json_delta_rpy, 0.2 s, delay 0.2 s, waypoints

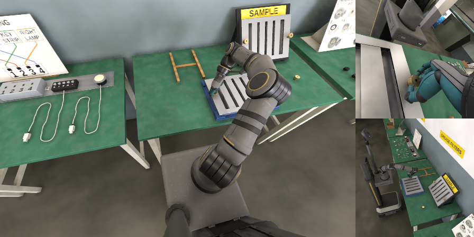R 429 -148 40, 0 0 -100, -59 81 0, 13, tips 14 21 91, 14 56 92, 5 36 62. Base. Camera 5 144 602, 49 -11 -87, -22 -98 0

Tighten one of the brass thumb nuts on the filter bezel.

{"arm": {"position": {"x": 0.4, "y": -1.2, "z": 0.6}, "rotation": {"roll": -0.2, "pitch": 0.0, "yaw": -46.4}, "grip": 0.00, "thumb": {"thumb_x": 0.8, "thumb_y": 7.7, "thumb_z": -3.1}, "index": {"index_x": 1.0, "index_y": -8.4, "index_z": -3.9}, "middle": {"middle_x": 0.0, "middle_y": 0.0, "middle_z": -3.0}}, "base": {"forward": 0.2, "left": 0.1, "turn_left": 0.0}}
